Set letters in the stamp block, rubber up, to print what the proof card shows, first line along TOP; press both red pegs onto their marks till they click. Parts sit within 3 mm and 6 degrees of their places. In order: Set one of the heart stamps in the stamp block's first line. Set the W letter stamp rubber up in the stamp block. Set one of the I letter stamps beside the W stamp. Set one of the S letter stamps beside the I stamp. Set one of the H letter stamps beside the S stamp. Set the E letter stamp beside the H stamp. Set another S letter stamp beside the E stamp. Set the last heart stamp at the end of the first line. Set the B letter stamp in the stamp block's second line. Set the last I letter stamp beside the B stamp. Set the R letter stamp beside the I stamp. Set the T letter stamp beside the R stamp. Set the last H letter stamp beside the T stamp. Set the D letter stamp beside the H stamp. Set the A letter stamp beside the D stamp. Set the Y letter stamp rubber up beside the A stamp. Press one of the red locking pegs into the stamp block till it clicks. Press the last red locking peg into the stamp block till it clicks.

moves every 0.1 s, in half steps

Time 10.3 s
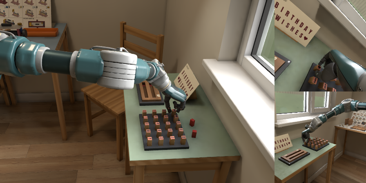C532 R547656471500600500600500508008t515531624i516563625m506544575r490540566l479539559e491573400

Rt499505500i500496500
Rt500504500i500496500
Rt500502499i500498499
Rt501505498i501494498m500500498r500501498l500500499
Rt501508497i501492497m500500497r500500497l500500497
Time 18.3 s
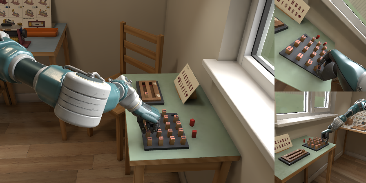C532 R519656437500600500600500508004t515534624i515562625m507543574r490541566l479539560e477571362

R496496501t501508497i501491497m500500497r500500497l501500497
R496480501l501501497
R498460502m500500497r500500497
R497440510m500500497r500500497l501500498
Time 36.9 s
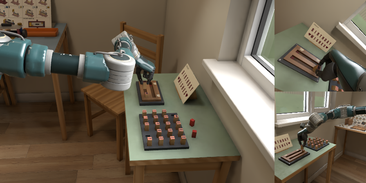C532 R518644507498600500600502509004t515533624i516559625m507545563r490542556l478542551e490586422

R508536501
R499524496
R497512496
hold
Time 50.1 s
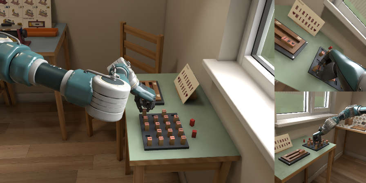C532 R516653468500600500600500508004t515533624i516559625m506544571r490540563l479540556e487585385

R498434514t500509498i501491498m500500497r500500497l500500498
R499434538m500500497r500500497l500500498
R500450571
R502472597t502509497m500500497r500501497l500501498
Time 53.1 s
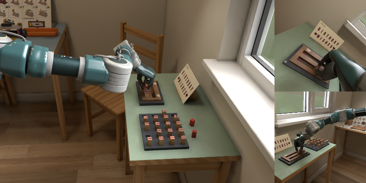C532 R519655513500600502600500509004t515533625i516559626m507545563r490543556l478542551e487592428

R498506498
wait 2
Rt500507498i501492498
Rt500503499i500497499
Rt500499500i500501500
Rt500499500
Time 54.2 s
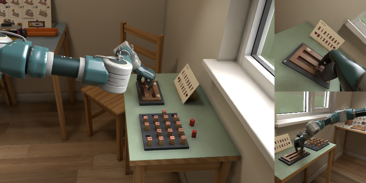C532 R519656513500600502600500509010t515529625i515563626m507545563r490543556l478542551e487592428

Rt500499500m500499504r500499503l500499503
Rm500499507r500498506l501498505
Rr500500504l500499503
R498484498i500499499m500501504r500500504l500500503
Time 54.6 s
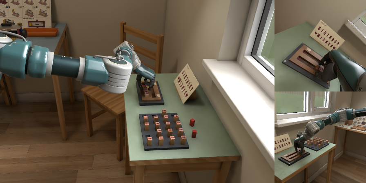C532 R519656513500600502600500509012t515528625i515566626m507543570r490541562l478540556e487592428

R497466496m500500502r500500502l500500502
R503454481m499500502r500500502
R510456458m499500502l501500501
R520470428m500500502r500500502l501500501e513480435
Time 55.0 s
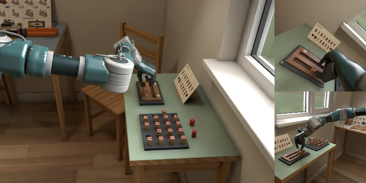C532 R520648509500600502600500509011t515528625i515565625m506543573r490541565l478540558e489589423

R527486405r500499501e512478413
R531498392498502500500m500500501r500499501l500499501
R531500391
R531500392
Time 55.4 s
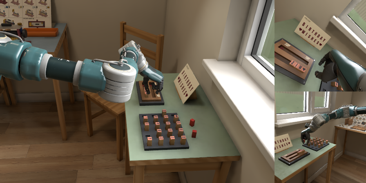C532 R526647489500600501600500508011t515528625i515565625m506543574r490540566l479539560e490586405

R531500392
R531500391
R531502391
R531502394498500500500
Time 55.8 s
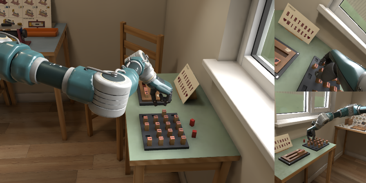C532 R533647467500600501600500508011t515528625i515565625m506543574r490540566l478539560e487583385

R528506399e473478425
R523518420e478482445
R514534445e485494468
R504542473e495506491
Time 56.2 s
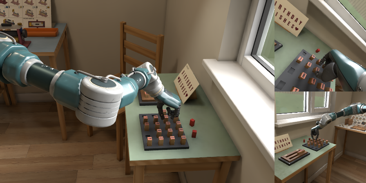C532 R539651450500600500600500508011t515528625i515565625m506543574r490540566l478539560e483580374

R499538492e500506502
R498522500e503506508
hold
hold
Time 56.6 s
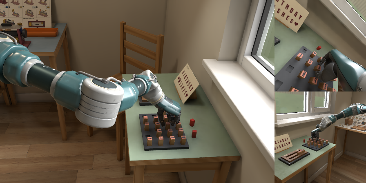C532 R539656449500600500600500508011t515528625i515565625m506543574r490540566l478539560e483581374

hold
Rt500506499i501496500
hold
Rt500505500i500496500
Rt500503500i500496500
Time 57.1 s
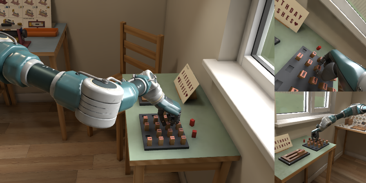C532 R539656449500600500600500508005t515533624i516562625m506543574r490540566l478539560e483581374

Rt500501500i500498500
Rt501505498i501494498m500500498r500500498l500501498
Rt500507497i501492497m500500497r500500497l501500497
Rm500500497r500500497l501501497
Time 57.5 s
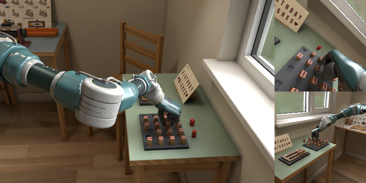C532 R539656449500600500600500508004t515533624i516560625m506544573r490540564l479539558e483581374

R496492501t500509498i501492498m500500497r500500497l501501497
R498474500t501509498i501493498m500500497r500500497
R497452505m500500497r500500497l500500498
R494434515i501492498m500500497r500500497l500500498
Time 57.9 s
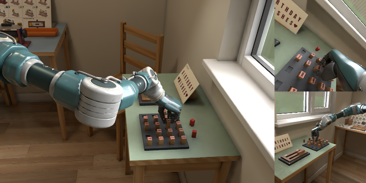C532 R539652449500600500600500508003t515534624i516560625m506544569r490540561l479540555e483580373

R486434540
R478450572m500500497r500501497l500501498
R470472597
R467488610m500500497l500501498
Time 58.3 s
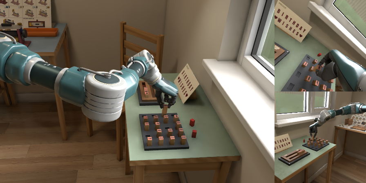C532 R535642462500600500600500508003t515534624i516560626m506544566r490541557l479541552e486580381

R466496612r499501499
R466498612e522514598
R466496612m500501498r500501499e517510601
R464496612e511510604
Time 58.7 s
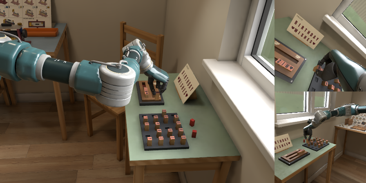C532 R529641485500600500600500508004t515534624i516560626m507544563r490542556l478541551e490583401

R464498612e503512607
R466498612e497508606
R467498610
R468502600
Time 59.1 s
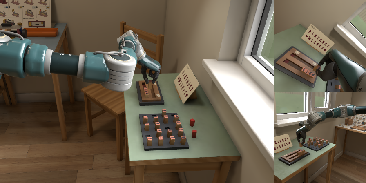C532 R522641507499600500600501508004t515534624i516560626m507545562r490542556l478541551e490585423

R471512581
R479528552
R487540524
R495538505
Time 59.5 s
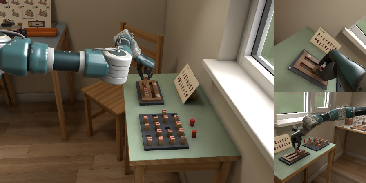C532 R518646519499600500600501508004t515534624i516560626m507545562r490542556l478541551e486588435

R497526496
R497512496
hold
hold
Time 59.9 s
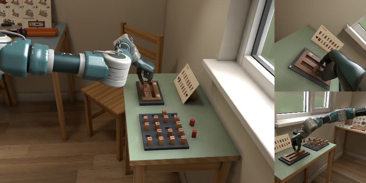C532 R518650519500600500600500508004t515534624i516560626m507545562r490542556l478541551e486590434

hold
R498500498
R496502499503502495500
R495504497503502493500
R496506499
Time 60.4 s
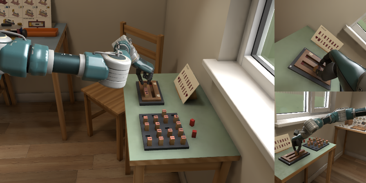C532 R518651519502600501600497508004t515534624i516560626m507545562r490542556l478541551e486591434

R498508498
R496510501
R498510498
R497508496
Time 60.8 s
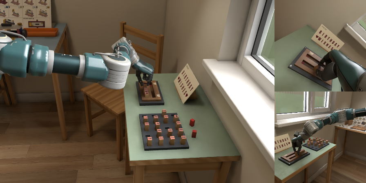C532 R518653519502600501600497508004t515534624i516560626m507545562r490542556l478541551e486592434

R499508494
R499508492
R497508492e502498498
R497506496
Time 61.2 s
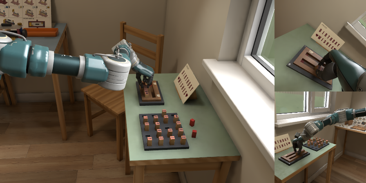C532 R518655517503600501600497507004t515534624i516560626m507545562r490542556l478541551e486593433

R498504500
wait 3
Rt500504499i501495499r500501500
Rt500501500i500499500r500500499
Rt500499500i500501500r500499500
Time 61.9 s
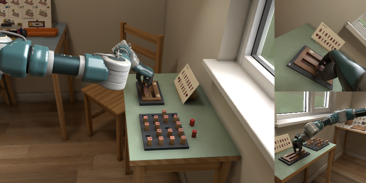C532 R518656517503600501600497507005t515533624i516561626m507545562r490542556l478541551e486592433

Rt500498500i500502500r500499500
Rt500498500i500502500
Rt500497500i499503500r500501500
Rt500498500m500500502r500500502l500499501
Rm500499505r500499506l500499503
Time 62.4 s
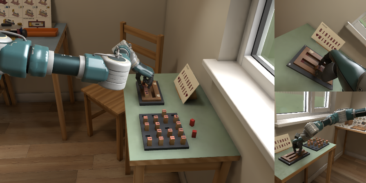C532 R518656517502600501600497507010t515530624i515565626m507545563r491541557l478541552e486592433

Rt500499500m500499508r500499504l500499503
Rm500500505l501499505
R496492499m500500502r499500502l500500503
R498476498m500500502l500500503
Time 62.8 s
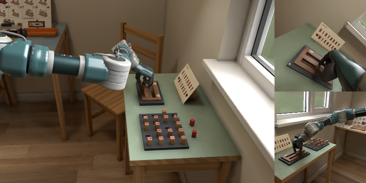C532 R518655517502600501600497507011t515529624i515565626m507544569r490541562l478540556e486592433

R501462492r500500502
R507454477r500500502l500500502
R516460453m499500502r500500502
R528474427r500500502
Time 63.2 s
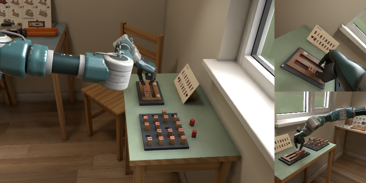C532 R520647511503600501600497507010t515529624i515565626m506543572r490541564l478540559e488589427

R535492408m500500502r500500502e514484415
R538500400498500502500m500500502l501499501
R538500400
R538502400498498502500
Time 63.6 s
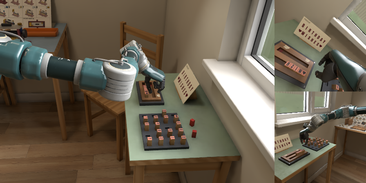C532 R529647491502600501600498508010t515529624i515565626m506543574r490540566l479539560e490586409

R538502400498498502500
R536502402
R528512417
R520528443e492494459
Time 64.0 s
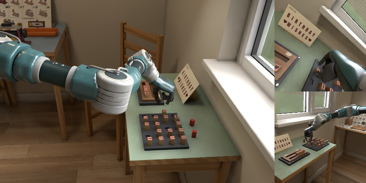C532 R536649472501600501600499508010t515529624i515565626m506543574r490540566l479539560e489584392

R510540468500500502500
R504540487
R499530496
hold
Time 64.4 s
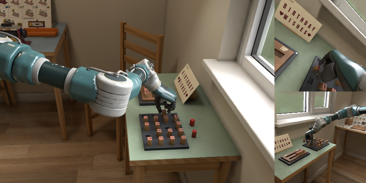C532 R537656470500600501600500508010t515529624i515565626m506543574r490540566l479539560e488585391

R496502501
hold
hold
Rt501502500i501496499
Rt500505500i501493499
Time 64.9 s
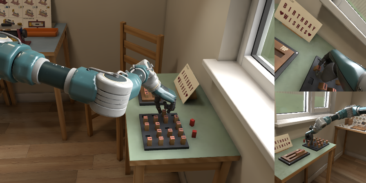C532 R537656470500600501600500508008t515530624i515563625m506543574r490540566l479539560e488586391

hold
Rt500504500i500496500
Rt500502499i500498499
Rt501506498i501494498m500500498r500500498l500500498
R498496500t501508497i501493497m500500497r500500497l501500497
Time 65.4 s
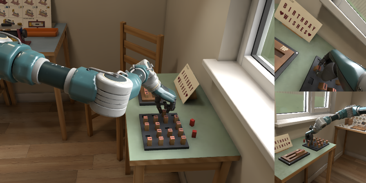C532 R537656470500600501600500508005t515532624i516560625m506544574r490540565l479539559e488586391

R498484500i501493498m500500497
R498466500t501508498i501493498m500500497r500500497l501501497
R495444507m500500497r500500497
R491432520m500500497l500500498
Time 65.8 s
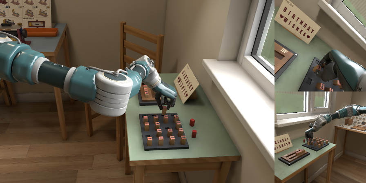C532 R537650470500600501600500508004t515533624i516560625m506544570r490540561l479540555e488584390

R481440547m500500497r500500497l500500498
R471460577
R463480596m500500497r500501497l500501498e514502583
R463490604
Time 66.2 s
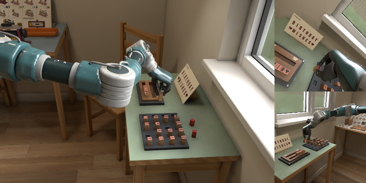C532 R532641484500600501600500508004t515533624i516560625m506544566r490540559l479540553e490583400

R461496605i501492498m500500497l500501498
R459498605r500501499
R461496605
R461496605m500501499r499501499l500501499e488502599
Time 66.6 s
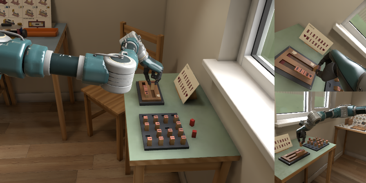C532 R525641505499600500600501508004t515533624i516559625m506544564r490542557l478541551e490585420

R463500596500498500500
R466508584
R476524556500500500500
R484536529
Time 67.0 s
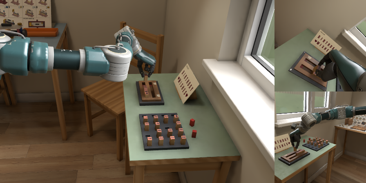C532 R518643522499600500600501509004t515533624i516559625m506545563r490542556l478542551e486587437

R493538507
R495530497
R495518497
hold
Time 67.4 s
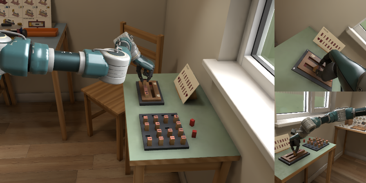C532 R518650523499600500600501509004t515533624i516559625m506545563r490542556l478542551e485590438

hold
R498498498
hold
R498500498500500498500
R496502501501502494500
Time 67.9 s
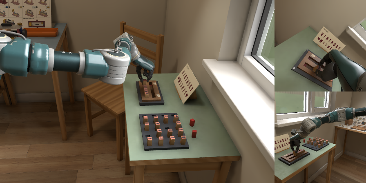C532 R518650523500600500600500509004t515533624i516559625m506545563r490542556l478542551e485590438

R496504501503504493500
R496508499
R498510498
R498510500
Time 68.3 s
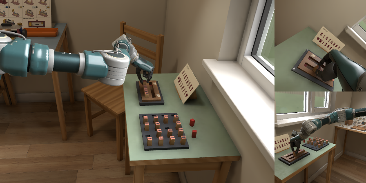C532 R518652522502600502600498507004t515533624i516559625m506545563r490542556l478542551e485591438

R498508500
R497508496500500498500
R497508492
R497508492
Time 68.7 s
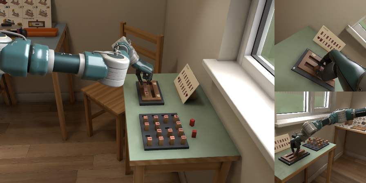C532 R518654522503600501600497507004t515533624i516559625m506545563r490542556l478542551e484592437

R497508494
R497508496
R498506498e500496502
hold
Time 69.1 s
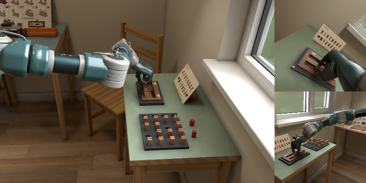C532 R518656521503600501600497507004t515533624i516559625m506545563r490542556l478542551e484593437

hold
hold
Rt500504499i501496499
Rt500501500i500499500
Rt500499500i500501500
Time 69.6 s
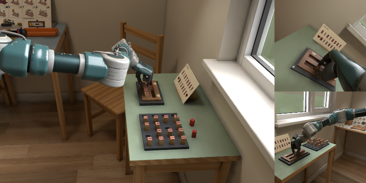C532 R518655521503600501600497507006t515532624i516560626m506545563r490542556l478542551e485592437

Rt500498500i500502500
Rt500498500i500502500
Rt500497500i499503500
Rt500498500i499503500m500500502r500499502l500499501
Rm500498504r500500504l500498504
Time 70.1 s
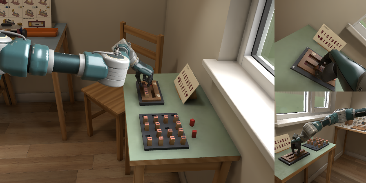C532 R518655521503600501600497507011t515529624i515564626m507545564r490541557l478541551e485592437

Rm500499504r500499503l501497504
Rm500499507r500499506l501499505
R498492500
R498478500m500501504r500500504l500500503
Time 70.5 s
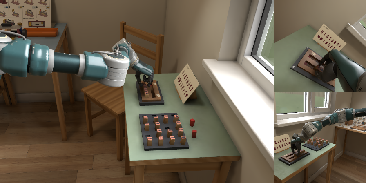C532 R518655521503600501600497507010t515529624i515565626m507543571r490540564l478540557e485592437

R499464492m500500502r500500502
R500454474m500500502r500500502l500500502
R504460447
R509476420m500500502l501500501
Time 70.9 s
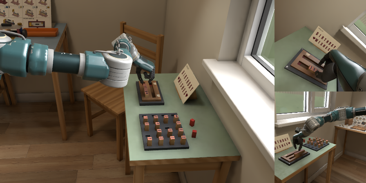C532 R519647514503600502600497507010t515529624i515565626m507543573r490540566l478539559e487589431

R510492402498500502500
R511498395e513484397
R511498393
R511498393
